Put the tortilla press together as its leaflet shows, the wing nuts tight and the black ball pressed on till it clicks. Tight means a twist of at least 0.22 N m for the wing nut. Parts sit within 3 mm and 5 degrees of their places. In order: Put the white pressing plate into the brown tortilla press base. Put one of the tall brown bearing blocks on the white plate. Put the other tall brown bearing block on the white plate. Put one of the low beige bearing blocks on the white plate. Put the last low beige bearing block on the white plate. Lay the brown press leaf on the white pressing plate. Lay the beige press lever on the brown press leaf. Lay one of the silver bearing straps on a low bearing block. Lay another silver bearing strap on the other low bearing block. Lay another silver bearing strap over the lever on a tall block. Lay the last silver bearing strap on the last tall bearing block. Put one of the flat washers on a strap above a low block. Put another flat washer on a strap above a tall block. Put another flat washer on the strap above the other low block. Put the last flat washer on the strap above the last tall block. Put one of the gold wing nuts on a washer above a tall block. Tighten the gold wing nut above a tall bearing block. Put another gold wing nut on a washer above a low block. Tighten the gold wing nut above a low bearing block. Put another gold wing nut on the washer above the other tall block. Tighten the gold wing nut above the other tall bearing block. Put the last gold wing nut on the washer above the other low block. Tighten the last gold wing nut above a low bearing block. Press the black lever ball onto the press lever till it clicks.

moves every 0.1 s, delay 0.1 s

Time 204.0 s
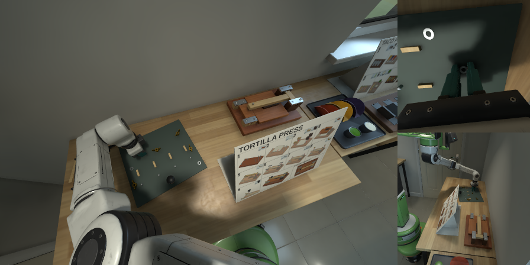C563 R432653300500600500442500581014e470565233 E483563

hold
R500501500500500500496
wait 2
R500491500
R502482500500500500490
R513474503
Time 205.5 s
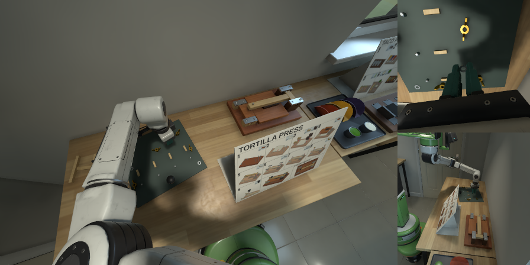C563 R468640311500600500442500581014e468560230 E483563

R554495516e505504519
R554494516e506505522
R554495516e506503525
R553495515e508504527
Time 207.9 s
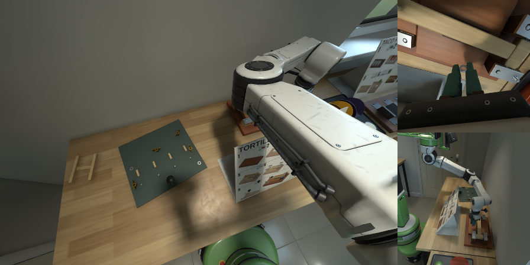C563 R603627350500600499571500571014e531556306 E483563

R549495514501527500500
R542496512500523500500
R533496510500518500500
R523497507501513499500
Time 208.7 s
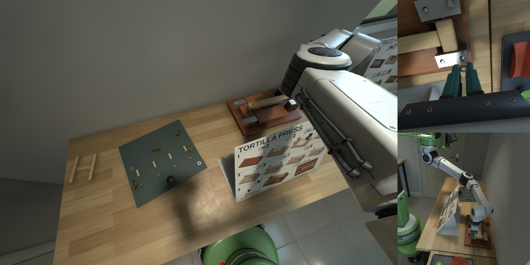C563 R628625358500600500595500530014e561551311 E483563

hold
R499502503
R498503507
R497503507
R497502506
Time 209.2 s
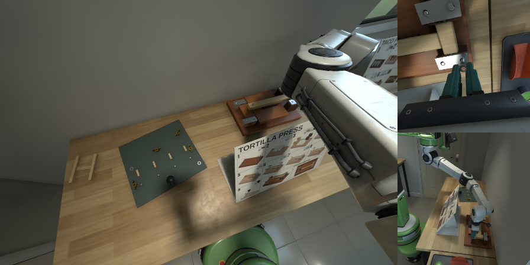C563 R627626359500600500595500530014e562552311 E483563

hold
R500501501500500501500
hold
hold
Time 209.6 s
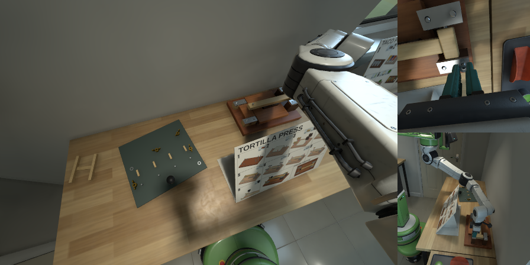C563 R626626361500600500595500530014e563552310 E483563

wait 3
R499500500
R499502500
R500503500
R500504499
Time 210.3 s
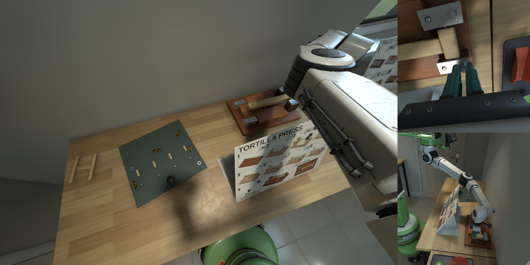C563 R626627361499600500595501530014e563552310 E483563

R500504499
R499504500
R499503500
R500504500
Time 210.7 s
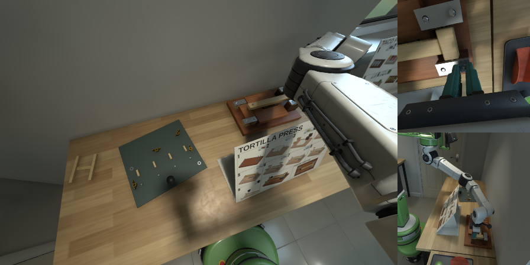C563 R626629361500600500595500530014e563553310 E483563

hold
hold
hold
R499500500500500500510
R499500500500500500507
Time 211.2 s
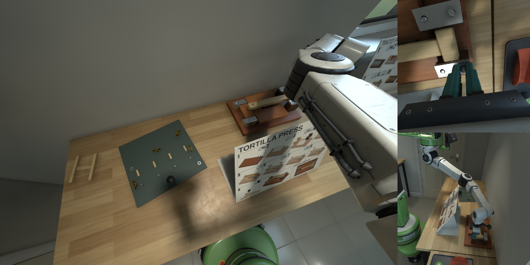C563 R626630361499600500595501530014e564553310 E483563

hold
hold
hold
hold
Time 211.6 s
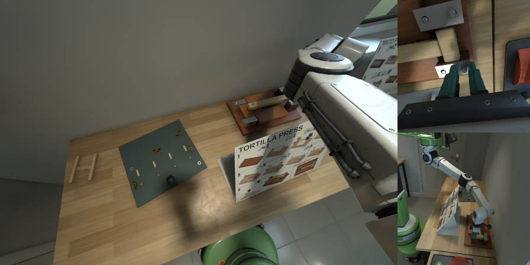C563 R626630361499600500595501530021e564554310 E483563

hold
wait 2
R500490499
R499481499
R490473496e480485506
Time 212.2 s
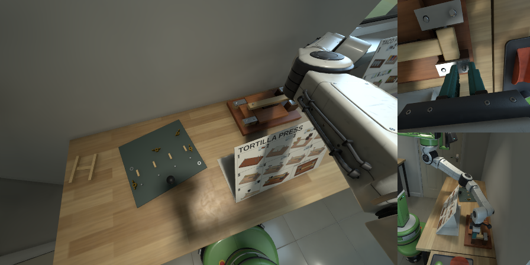C563 R626627361499600500595501530021e563553310 E483563

R478473491500500500507
R464483486
R454496482
R449502480
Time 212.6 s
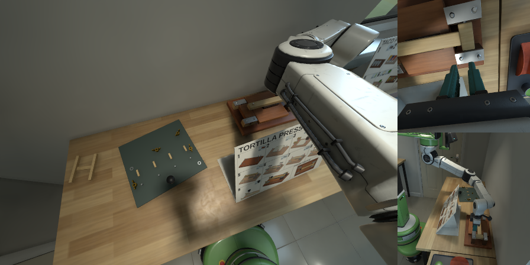C563 R615619356499600501595500530021e550548312 E483563

R448502479e443503488
R448502479e446502485
R448502479e448502482
R448503479e450502479
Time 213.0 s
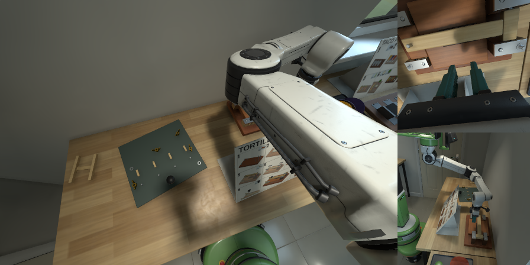C563 R594620348500600501595500530028e526550307 E483563

R448502480e452501476
R448502479e454501473
R449502479e456500471
R449502479e458499469
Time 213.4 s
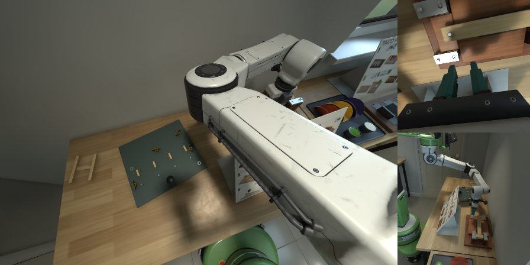C563 R572621339500600501595500530028e505551297 E483563

R449501480e460499466
R449502480e463497465
R450502480e465496463
R449502480499498500500e467496461
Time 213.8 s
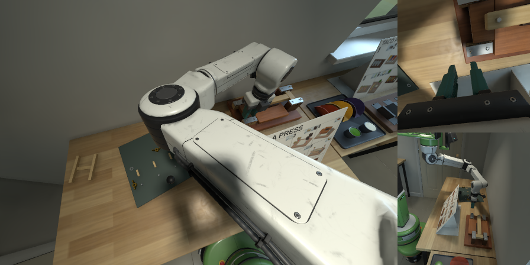C563 R550621331500600500595500530028e488550282 E483563

R449502480500497500500e470496459
R449502480500495500500e473496458
R449502480500493500500e476495458
R449502480499490500500
